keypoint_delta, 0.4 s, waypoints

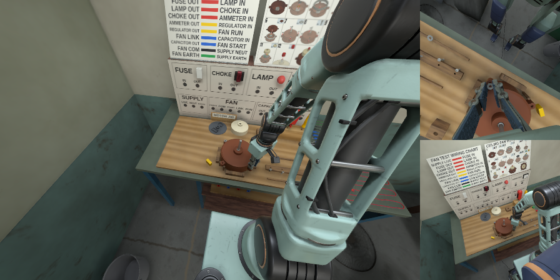R 213 612 338, 0 100 -1, -82 0 -57, 16. Base. Camera 722, 0 78 63, 100 0 0

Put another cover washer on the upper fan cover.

R500515499497501498504501503 B500500500
